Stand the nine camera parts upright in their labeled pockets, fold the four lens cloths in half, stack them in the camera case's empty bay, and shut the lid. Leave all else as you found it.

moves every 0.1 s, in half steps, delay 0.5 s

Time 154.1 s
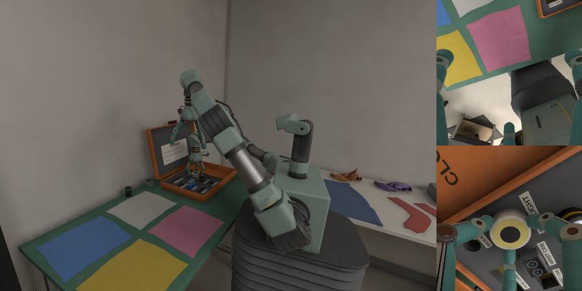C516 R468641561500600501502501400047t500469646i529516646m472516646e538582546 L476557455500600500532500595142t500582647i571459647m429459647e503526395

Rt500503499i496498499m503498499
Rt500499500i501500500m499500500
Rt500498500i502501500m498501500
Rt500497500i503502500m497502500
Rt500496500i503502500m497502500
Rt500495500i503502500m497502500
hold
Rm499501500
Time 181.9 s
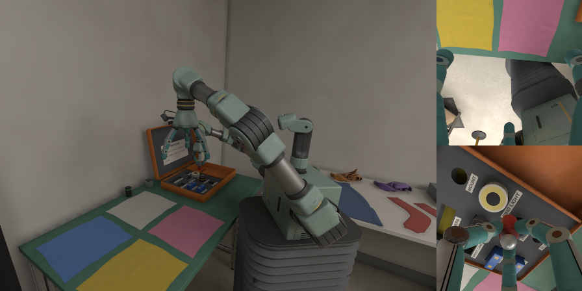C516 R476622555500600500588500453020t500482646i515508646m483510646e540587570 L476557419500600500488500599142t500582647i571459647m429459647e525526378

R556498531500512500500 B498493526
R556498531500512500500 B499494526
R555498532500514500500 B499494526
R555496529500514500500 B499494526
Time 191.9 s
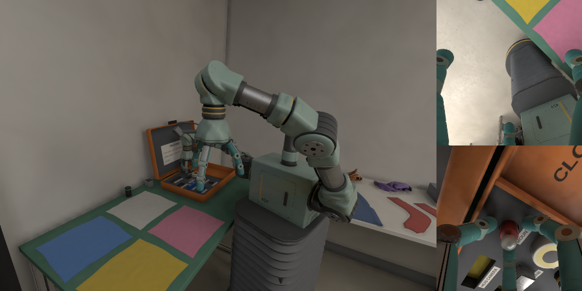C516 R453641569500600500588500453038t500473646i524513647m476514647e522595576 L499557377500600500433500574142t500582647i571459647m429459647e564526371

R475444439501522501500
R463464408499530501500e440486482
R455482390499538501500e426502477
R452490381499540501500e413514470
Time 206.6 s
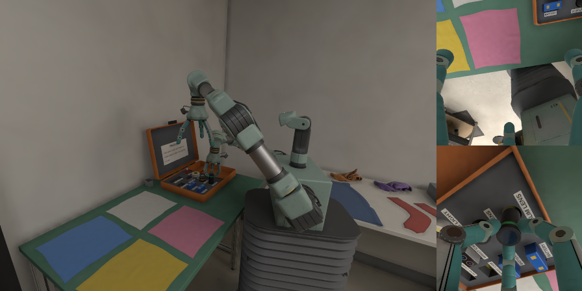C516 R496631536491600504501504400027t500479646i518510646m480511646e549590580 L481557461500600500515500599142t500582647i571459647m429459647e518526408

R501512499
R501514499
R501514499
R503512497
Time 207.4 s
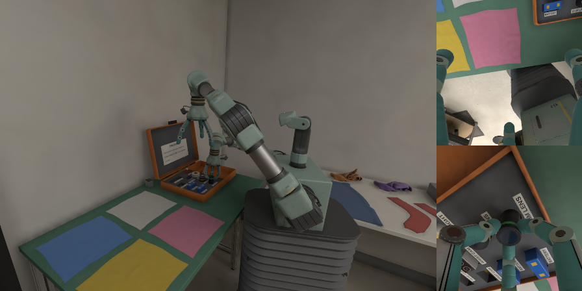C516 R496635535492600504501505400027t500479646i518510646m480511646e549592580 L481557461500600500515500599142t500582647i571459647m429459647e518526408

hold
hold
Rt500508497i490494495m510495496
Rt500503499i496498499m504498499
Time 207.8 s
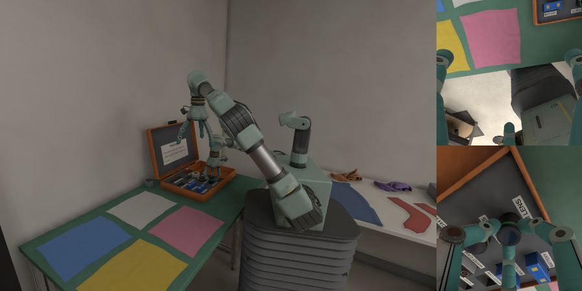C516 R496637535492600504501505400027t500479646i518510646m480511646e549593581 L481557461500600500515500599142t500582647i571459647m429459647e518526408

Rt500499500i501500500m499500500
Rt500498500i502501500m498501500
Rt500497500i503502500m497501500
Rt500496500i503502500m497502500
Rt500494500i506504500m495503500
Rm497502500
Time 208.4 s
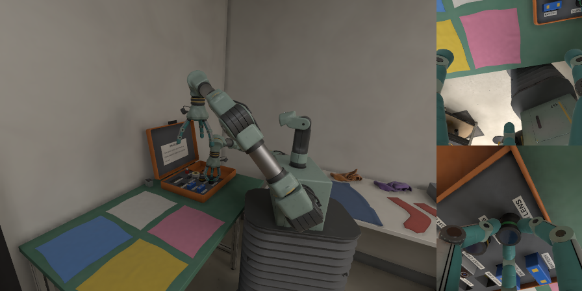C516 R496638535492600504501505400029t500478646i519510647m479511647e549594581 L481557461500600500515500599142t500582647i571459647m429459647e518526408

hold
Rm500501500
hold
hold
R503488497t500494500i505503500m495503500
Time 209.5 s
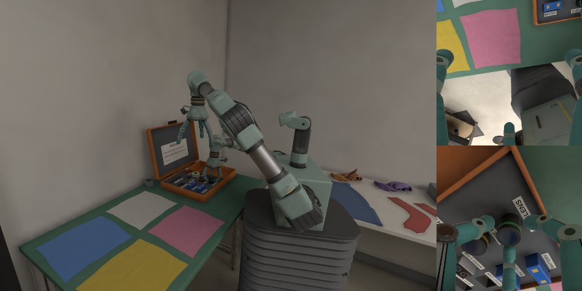C516 R496638535492600504501505400046t500469646i527516647m473515647e549594581 L481557461500600500515500599142t500582647i571459647m429459647e518526408

hold
hold
hold
hold
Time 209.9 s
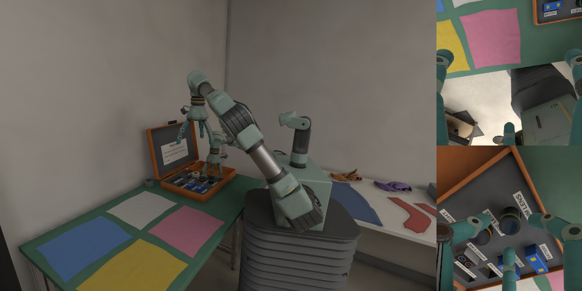C516 R496631535492600504501505400055t500465646i531518647m469518647e549590580 L481557461500600500515500599142t500582647i571459647m429459647e518526408

R501492499 L503494497
R503484497e500488500 L504484496e497490506
R503472497e500476500 L504472496e496478504
R503460497e500462500 L504460496e496462502
R501448499e499454499 L501450496e497456506
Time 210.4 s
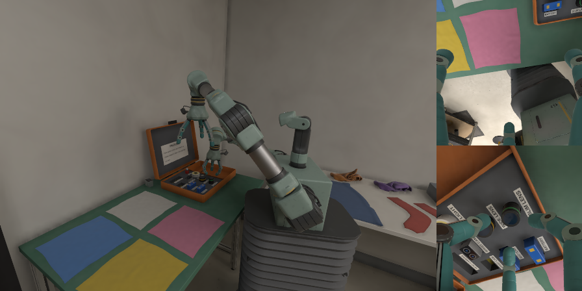C516 R496627535492600504501505400055t500465646i531518647m469518647e549587580 L481557461500600500515500599142t500582647i571459647m429459647e518526408

R501438499e499446499 L501440496e502450513
R501434499e497444497 L503436497e502448515
R503436497e497444497 L504438498e502448513
R503442497e499446499 L503442497e497450509
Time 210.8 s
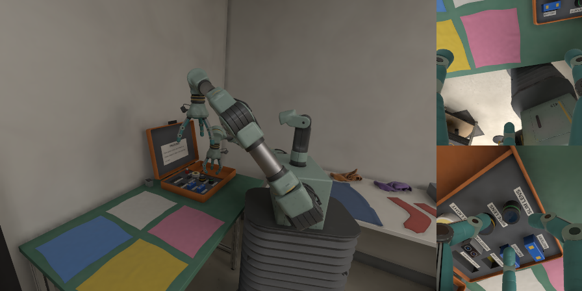C516 R496624535492600504501504400055t500465646i531518647m469518647e549585580 L481554461500600500515500599142t500582647i571459647m429459647e518525408

R503444497e499448499 L503446497e497450506
R501444496e499448499 L501446496e497450506
R503442497e499448499 L503446497e497450506
R503442497e499446499 L504442496e497450509
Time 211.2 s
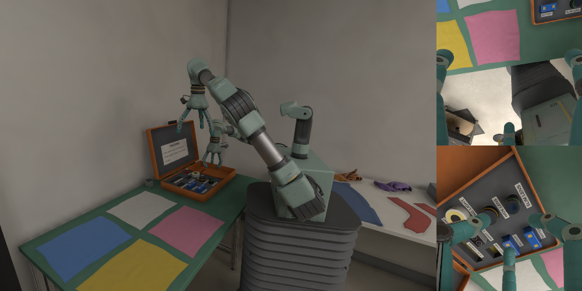C516 R496614535492600504501504400055t500465646i531518647m469518647e549577580 L481544461500600500515500599142t500582647i571459647m429459647e519516409

R501444499e499448499 L504444496e496452507
R501446499e499450499 L504448496e496452504
R501446499e499450499 L503448497e497452506
R503446497e499450499 L503448497e496450504
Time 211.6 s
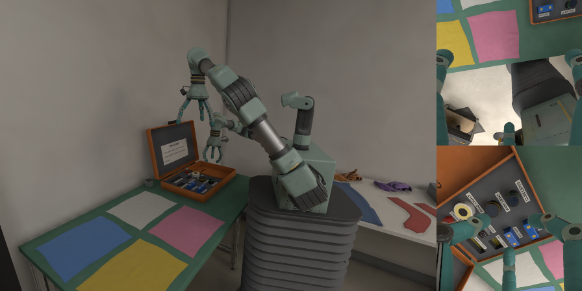C516 R496606535492600504501505400055t500465646i531518647m469518647e549567580 L481536461500600500515500599142t500582647i571459647m429459647e519507410

R503444497e499448499 L503446497e496450507
R503444497e499448499 L504444496e496450507
R503442497e499448499 L504444496e496450507
R501444496e499448499 L504446496e497450506
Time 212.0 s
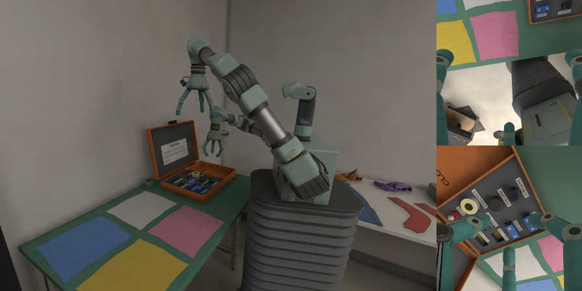C516 R496595535492600504501505400055t500465646i531518647m469518647e549558580 L481526461500600500515500599142t500582647i571459647m429459647e519498410

R501446496e499448499 L503448497e496450504
R501444496e499448499 L503446497e496450507
R503442497e499446499 L503444497e496450507
R501442499e499448499 L504444496e496450507
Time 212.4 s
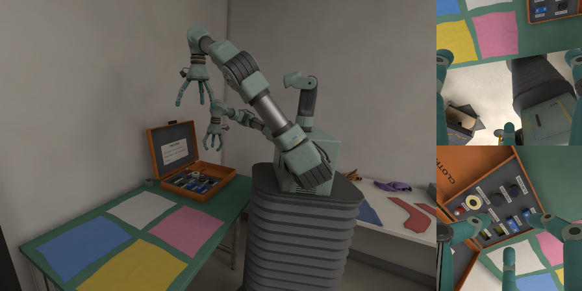C516 R496586535492600504501505400055t500465646i531518647m469518647e549549580 L481516461500600500515500599142t500582647i571459647m429459647e519489410

R503446497e499450499 L504448496e496452504
R503452497e499454499 L504454496e492454500
R503462497e499460501 L504464496e488458495
R503474497 L501476496e489472498
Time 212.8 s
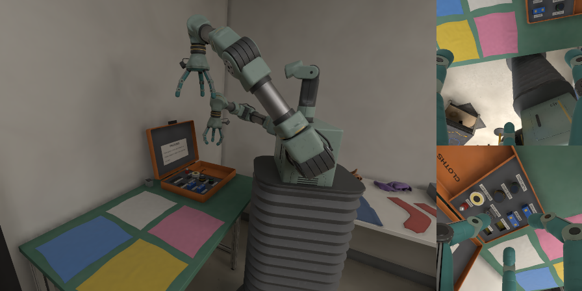C516 R496577535492600504501504400055t500465646i531518647m469518647e549540580 L481507461500600500515500599142t500582647i571459647m429459647e519480410

hold
hold
R501496499 L506498497
hold
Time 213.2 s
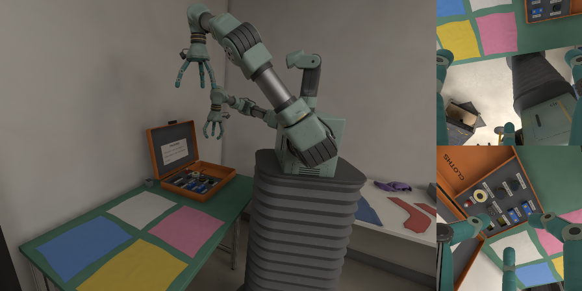C516 R496570535492600504501505400055t500465646i531518647m469518647e549531580 L481500461500600500515500599142t500582647i571459647m429459647e519471409

hold
hold
Rt500499500i501500500m499501500
R497494500501496501500t500491500i508505500m492505500
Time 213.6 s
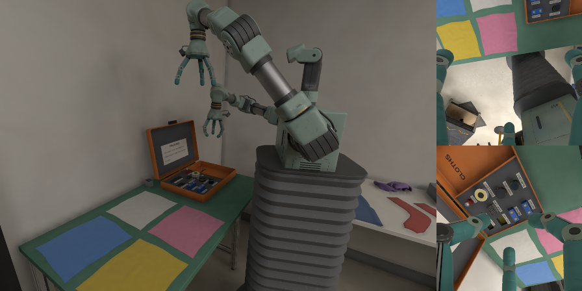C516 R496567535492600505501505400055t500465646i531518647m469518647e549527580 L481497461500600500515500599142t500582647i571459647m429459647e518466408

R492492506503492503500t500488500i511506500m489506500
R485490510506490503500t500490500
R482490516507486504500
R477488519510484504500
R473488524512480505500
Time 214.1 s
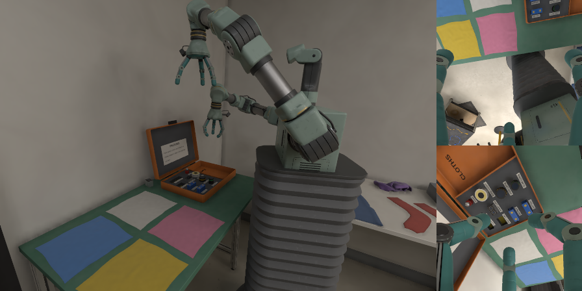C516 R496567536492600504501505400055t500464646i531518647m469518647e549527580 L481497461500600500515500599142t500582647i571459647m429459647e518466408

R467486527513478507500
R463484531513476507500
R459484535514472508500
R455482540516470509500
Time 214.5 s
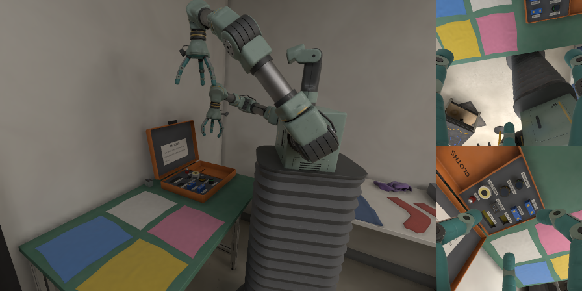C516 R493566537490599506506507400078t500453646i541523647m459523647e549526580 L481497461500600500515500599142t500582647i571459647m429459647e518467408

R451482544519466509500
R446480549519464509500
R445480550520464511500
R442480550520462511500
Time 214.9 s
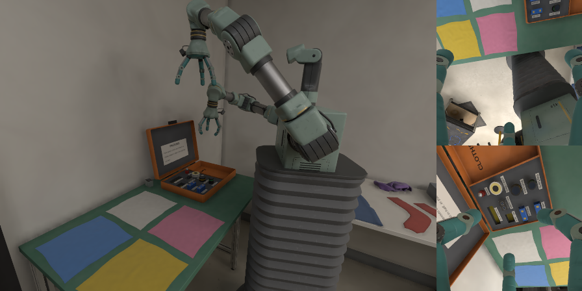C516 R488565542486598512518514403079t500452646i542524647m459524647e548524579 L481497461500600500515500599142t500582647i571459647m429459647e518466408

R442480550520462511500
R442480550520462511500
R444480551520462511500
R441480552520462511500
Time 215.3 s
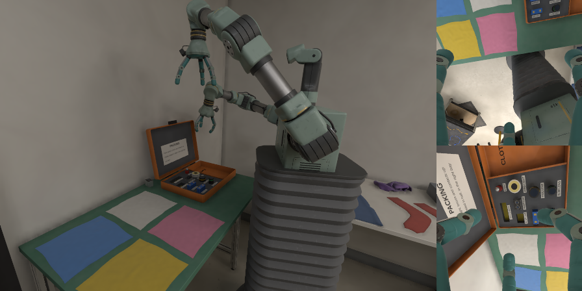C516 R479562550479596518535524410080t500452646i542524647m459524647e548522579 L481497461500600500515500599142t500582647i571459647m429459647e518466408

R437482553523462511500
R428486556522464512500
R419492561522468512500
R410498561520472511500
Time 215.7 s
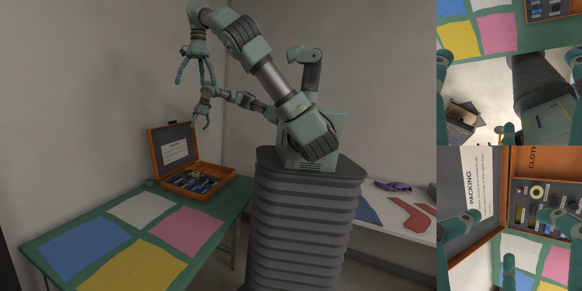C516 R470560558470593522550535421080t500452646i542524647m459524647e548521578 L481497461500600500515500599142t500582647i571459647m429459647e518466408

R409506557517478511500
R413510550515484511500
R422512542512490511500
R432514535510492510500
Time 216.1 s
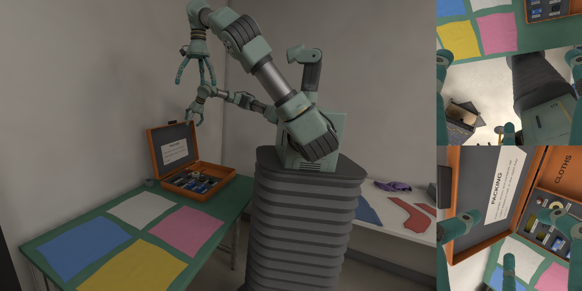C516 R457557569459587525565548441080t500452646i542524647m459524647e546521578 L481497461500600500515500599142t500582647i571459647m429459647e518466408

R449522526
R467532515504496504500
R485534508
R497534500
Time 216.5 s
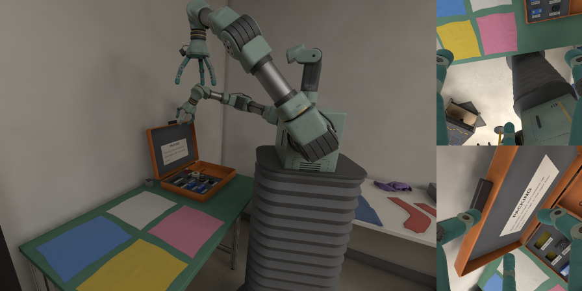C516 R443557579451583527570556455080t500452646i542524647m458524647e539524574 L481497461500600500515500599142t500582647i571459647m429459647e518466408

R503524497
R504516496
hold
R503500497
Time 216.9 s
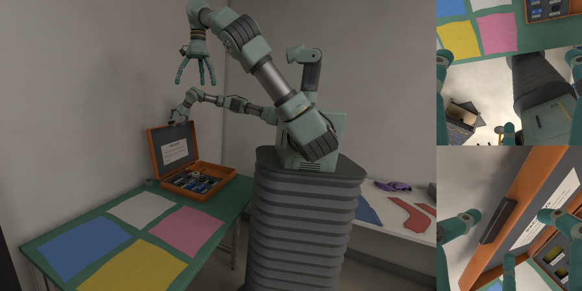C516 R431561586446579529569561462080t500452646i542524647m458524647e533527569 L481497461500600500515500599142t500582647i571459647m429459647e518466408

hold
hold
hold
R507494496t500508500i493496500m507496500
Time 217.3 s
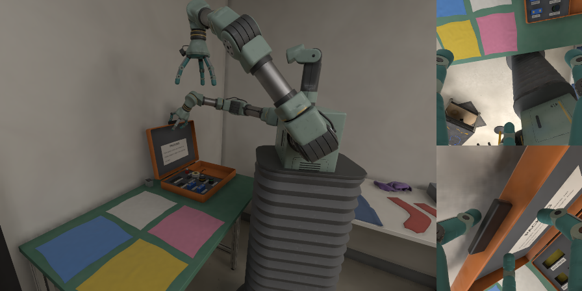C516 R430567586446579529569562462080t500452646i542524647m458524647e533530569 L481497461500600500515500599142t500582647i571459647m429459647e518466408

R510492493501502499500t500512500i489494500m511494500
R514488491500502497500t500512500i489494500m511494500
R515486490498500496500t500501500i499500500m501500500
R518486489497500494500t500502499i498499499m502499499
R521484487497500494500t500506498i493496497m507496497
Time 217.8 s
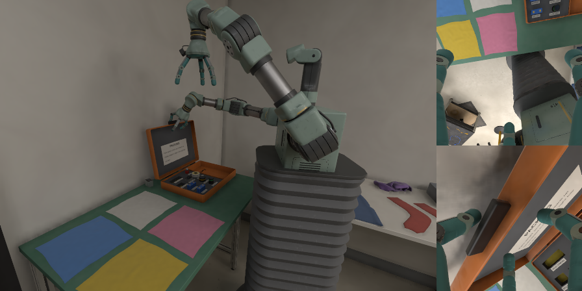C516 R430567586446579529569562462079t500453646i541524647m459524647e533531570 L481497461500600500515500599142t500582647i571459647m429459647e518466408

R525480485497500494500t500510497i489494496m511494496
R531480482496500493500t500508498
R533478479497500492500t500511498i490494498m510494498
R537480477495500490500t500510499
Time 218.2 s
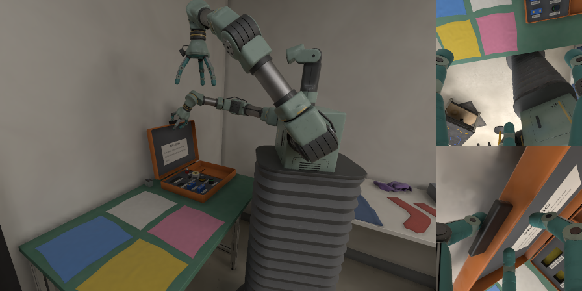C516 R432566585447580529570560462061t500460647i533519647m467519647e533530570 L481497461500600500515500599142t500582647i571459647m429459647e518466408

R542480476494500489500t500509499i493496499m507496499
R546480474494500489500t500496503i509505504m491505504
R549480471494500489500t500494503i512505504m488505504
R550482470494500489500t500494502i513505504m487505504
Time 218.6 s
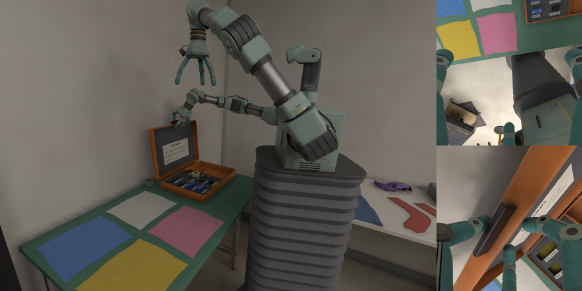C516 R435564584450582527572557460043t500467645i524514643m476514643e535527571 L481497461500600500515500599142t500582647i571459647m429459647e518466408

R551490471492500488500t500497500i504502501m496502501
R551492471494500486500i499500499m501500499
R547494473494500486500t500501499
R543494474494500489500t500502499
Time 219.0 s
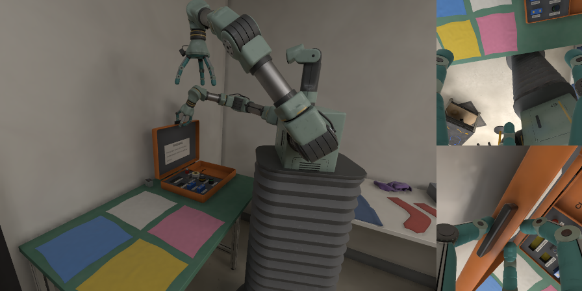C516 R442562580455586524575551458039t500470647i522514645m478514645e537525572 L481497461500600500515500599142t500582647i571459647m429459647e518466408

R540494477495500490500t500503499
R536496479496500493500t500503499
R531496482496500493500t500503499
R524498486t500503499
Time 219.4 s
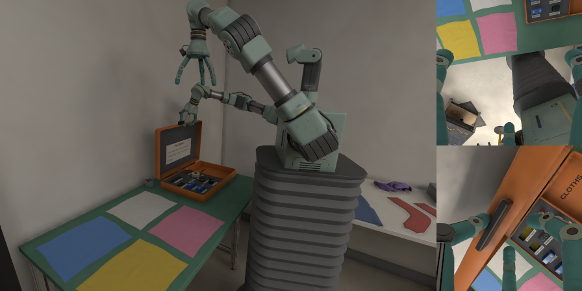C516 R450560575462590521579544457052t500464648i529517647m471517647e541522574 L481497461500600500515500599142t500582647i571459647m429459647e518466408

R515496490
Rt500503500
hold
hold
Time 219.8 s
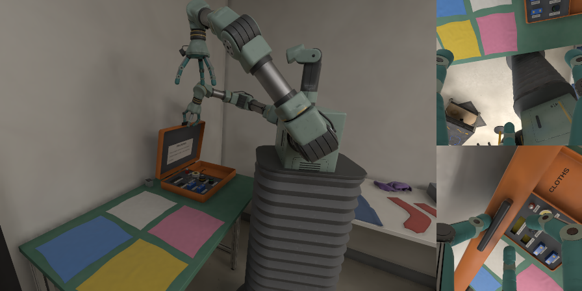C516 R456560572466592519581539456050t500466647i528516646m472516646e544521576 L481497461500600500515500599142t500582647i571459647m429459647e518466408

hold
R504496496i497498500m503498500
R508498494t500499500i496498500m504498500
R515498490i496498500m504498500
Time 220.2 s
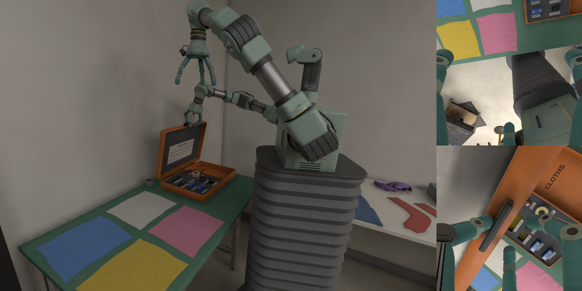C516 R459560571468593517582536455048t500469646i528516646m472516646e545521576 L481497461500600500515500599142t500582647i571459647m429459647e518466408

R522500485501500501500i496498500m504498500
R531500482i496498500m504497500
R536502479501500501500i496497500m504497500
R544506476501500501500t500504499i497498499m503498499
R549510471502500504500t500508498i494496497m506496497
R553514470503500506500t500512496i490494494m510494494
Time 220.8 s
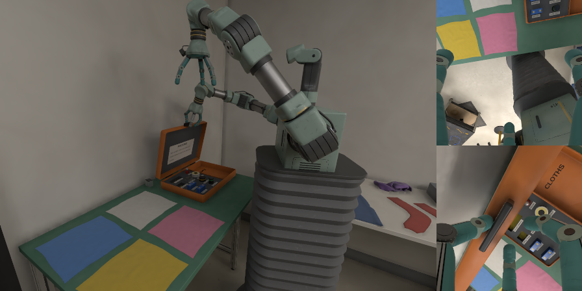C516 R459560570468593517582536455044t500468647i525515646m475515646e545521577 L481497461500600500515500599142t500582647i571459647m429459647e518466408

R553516470503500506500t500509497
R553518470503500506500t500508498i492495497m508496497
R551520471503500506500
R549520471t500504500i496498500m504498500
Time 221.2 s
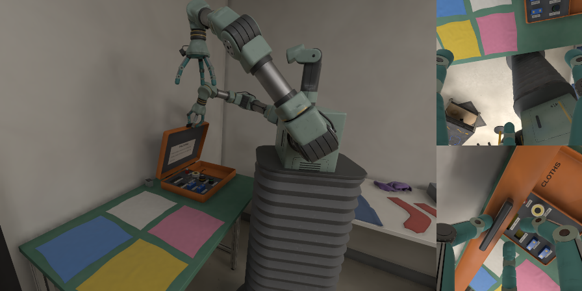C516 R465561567467593518581537455037t500468647i520512646m480512646e549522579 L481497461500600500515500599142t500582647i571459647m429459647e518466408

R547520473502500504500t500504500i497498500m503498500
R542518476502500504500t500502500i499499501m501499501
R536518479502500504500t500501501i501500502m499500502
R529514483503500503500t500500501i502500502m497500502
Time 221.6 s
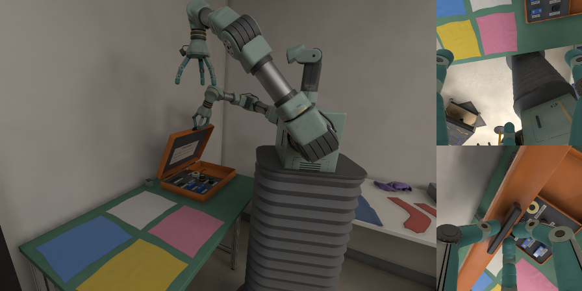C516 R472564563465591520580540456016t500479643i511507641m488506641e556524583 L481497461500600500515500599142t500582647i571459647m429459647e518466408

R522510485t500499501i503500502m497500502
R514506491501500501500i503501502m497501502
hold
R503498497t500498501i507504502m493504502
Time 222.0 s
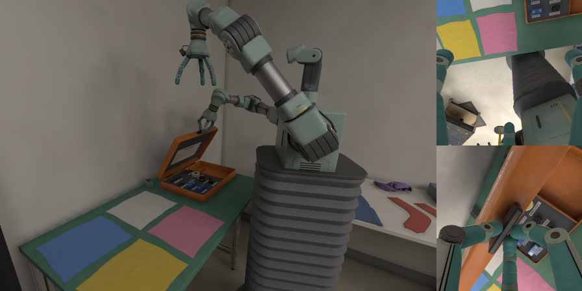C516 R481568558461590521579544456009t500482644i508505642m492506642e561527585 L481497461500600500515500599142t500582647i571459647m429459647e518466408

Rt500496502i508505502m492504502
Rt500496501i507504501m493504501
hold
Rt500494500m497501500
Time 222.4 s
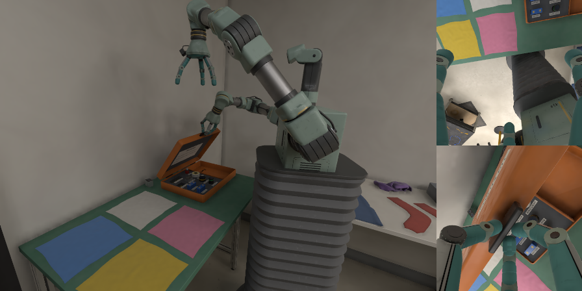C516 R484571556460589522578545457013t500481645i511506645m489506644e563528586 L481497461500600500515500599142t500582647i571459647m429459647e518466408

Rt500493500i501500500
Rt500490502
Rt500490502
Rt500490501
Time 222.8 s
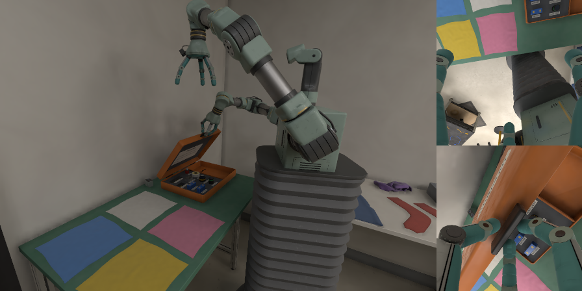C516 R485571556460589522578546457027t500478647i518511647m482511647e563528586 L481497461500600500515500599142t500582647i571459647m429459647e518467408

Rt500490501
Rt500490501
Rt500489500
Rt500489500
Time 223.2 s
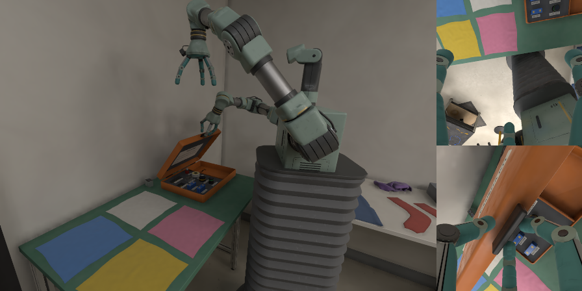C516 R485571556460589522578546457035t500470647i520512647m480512647e563528586 L481497461500600500515500599142t500582647i571459647m429459647e518466408

Rt500489500
Rt500489499
Rt500489499
Rt500489498
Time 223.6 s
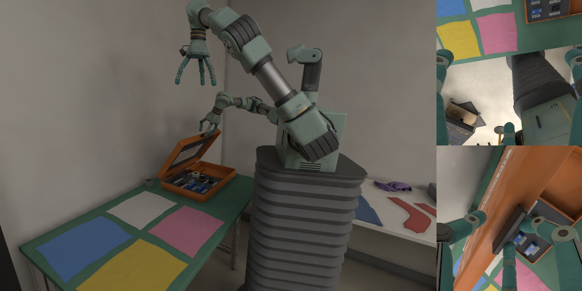C516 R485571556460589522578546457044t500457649i520512647m479512647e563528586 L481497461500600500515500599142t500582647i571459647m429459647e518466408

Rt500489498
Rt500490498
Rt500492498
R500496500t500494499 B499500500
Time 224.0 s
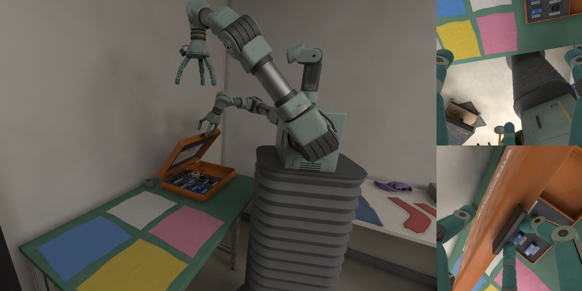C516 R485571556460589522578546457054t500443649i520512647m479512647e563528586 L481497461500600500515500599142t500582647i571459647m429459647e518466408

R497496500t500495499 B498501500
R494496503 B496502500
R493496502t500496499 B495502500
R489496503 B493502500
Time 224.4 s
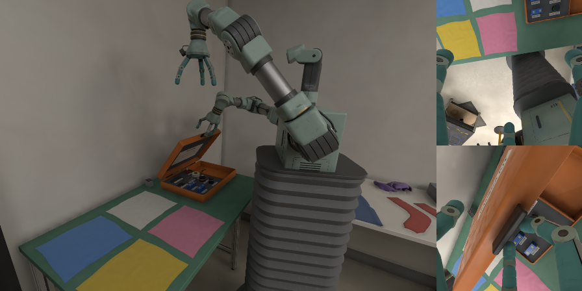C516 R485571556460589522578546457063t500429647i520512647m479512647e563528586 L481497461500600500515500599142t500582647i571459647m429459647e518466408

R486496506t500497500 B492503500
R482496508t500497500 B491503500
R481496509t500497499 B490504500
R476498511t500496499 B488504500
